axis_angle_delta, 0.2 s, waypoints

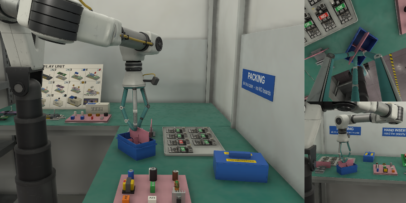R 449 -143 884, 1 -4 -100, -81 -59 2, 0, tips 0 -7 200, 5 3 199, -5 3 199. Camera 522 -1037 1162, -1 98 -20, 100 1 0

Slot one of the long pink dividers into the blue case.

position: 0.0 0.0 -0.7; rotation: -0.24 -0.97 0.05 0.1; gripper: 0.3; thumb: 0.0 1.4 -0.5; index: -0.8 -1.1 -0.5; middle: 0.7 -1.1 -0.4
